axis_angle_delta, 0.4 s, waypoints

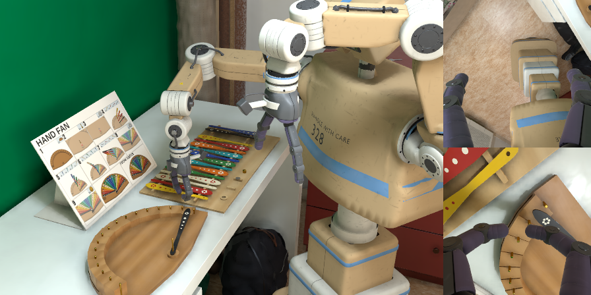R 369 -360 782, 0 0 -100, -3 100 0, 19, tips 0 -18 130, 0 17 131. L 373 167 1168, 0 0 -100, 0 -100 0, 126, tips 0 75 146, 0 -74 147. Base. Camera 887 960 1678, -39 -80 -46, -90 45 0

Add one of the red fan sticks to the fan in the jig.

right position: -3.9 -8.6 -0.8; rotation: -0.01 0.00 -1.00 41.2; gripper: 1.9; thumb: 0.0 0.0 0.0; index: 0.0 -0.1 0.0
left position: 0.0 0.1 0.0; rotation: -0.42 -0.90 0.05 0.1
base: 0.0 0.0 0.0
